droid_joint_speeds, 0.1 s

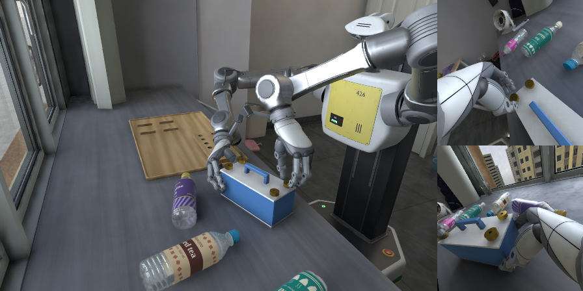R joints 80 49 -92 103 25 -12 132, 673 61 40, -17 80 -57, 98 20 0, 85, tips 10 0 134, 26 105 137, 8 98 136, -11 46 60. L joints 124 49 -116 110 107 -94 159, 610 220 118, 1 0 -100, 1 -100 0, 25, tips 15 -30 134, 26 -71 135, 7 -72 135, -11 -44 71. Torso joints 480. Base. Camera 1076 702 521, -43 -79 -43, -88 48 0

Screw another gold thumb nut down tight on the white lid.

[0.00, 0.00, 0.00, 0.00, 0.00, 0.00, 0.00, 0.33, 0.000, 0.000, 0.000, 0.000, 0.000, 0.000, 0.000, 0.000, 0.000, 0.000, 0.000, 0.000, -0.04, -0.01, 0.00, -0.07, 0.03, 0.01, 0.00, 0.75, 0.000, 0.000, 0.000, 0.000, 0.000, 0.000, 0.000, 0.000, 0.000, 0.000, 0.000, 0.000, 0.000, 0.000, 0.000, 0.00]
